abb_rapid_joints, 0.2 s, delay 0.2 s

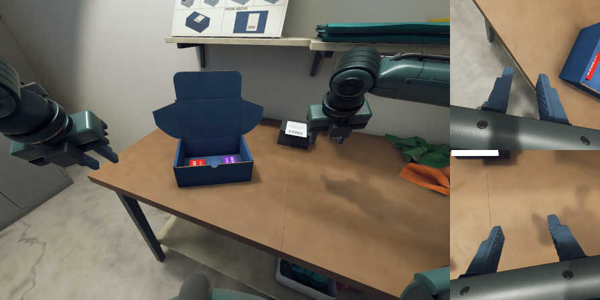R joints 128 63 -113 118 81 -96 69, 448 -345 151, 33 -34 -88, -37 -90 21, 56. L joints 133 59 -112 127 93 -75 81, 427 211 161, 45 -6 -89, 21 -96 17, 30. Torso joints 249. Base. Head -9 36. Camera 116 -13 392, 80 -12 -59, -15 -99 0
T_ROB_R: MoveAbsJ [128.0,63.0,-113.2,117.7,81.4,-95.7,69.1], vmax, fine, tool0;
T_ROB_R: g_MoveTo 56.0;
T_ROB_L: MoveAbsJ [133.2,58.7,-112.5,126.6,93.5,-75.0,81.2], vmax, fine, tool0;
T_ROB_L: g_MoveTo 30.4;
Set_torso [248.5];
Set_base [0.0,0.0,0.0];
Set_head [-8.6,36.3];

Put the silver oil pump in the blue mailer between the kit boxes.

T_ROB_R: MoveAbsJ [128.1,63.0,-113.2,117.8,81.4,-95.7,69.2], vmax, fine, tool0;
T_ROB_L: MoveAbsJ [133.2,58.8,-112.5,126.6,93.5,-75.1,81.1], vmax, fine, tool0;
Set_base [1.5,-38.1,5.1];
